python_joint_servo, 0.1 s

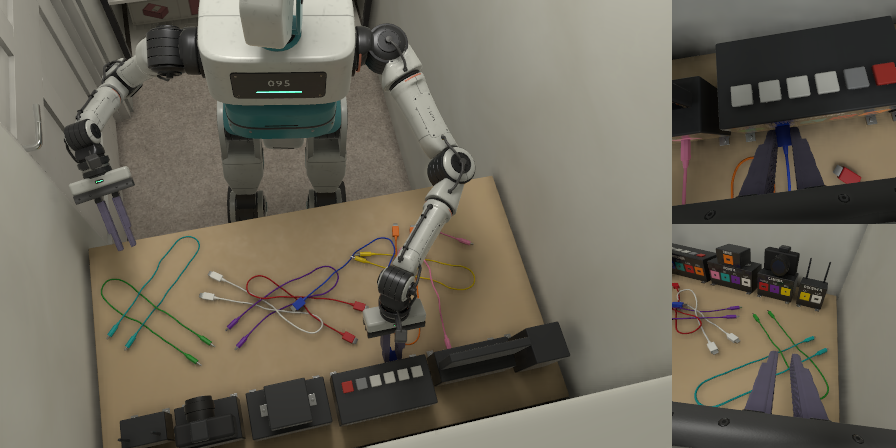R joints -26 31 42 136 70 -66 -21, 418 -364 948, 82 29 -50, 34 -94 0, 18. L joints 74 29 -72 65 57 -76 44, 685 243 869, 40 6 -92, 16 -99 0, 19. Torso joints 341. Base. Camera 906 24 2255, -37 7 -93, 5 100 5
right.servo_j([-0.456, 0.539, 0.741, 2.366, 1.228, -1.153, -0.358])
right.gripper.move(0.018)
left.servo_j([1.293, 0.508, -1.252, 1.138, 0.990, -1.327, 0.773])
left.gripper.move(0.019)
torso.move(0.341)
base.move(0.000, 0.000, 0.000)

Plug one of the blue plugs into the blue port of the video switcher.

right.servo_j([-0.456, 0.539, 0.740, 2.366, 1.227, -1.153, -0.357])
left.servo_j([1.292, 0.508, -1.251, 1.140, 0.993, -1.329, 0.772])
left.gripper.move(0.034)
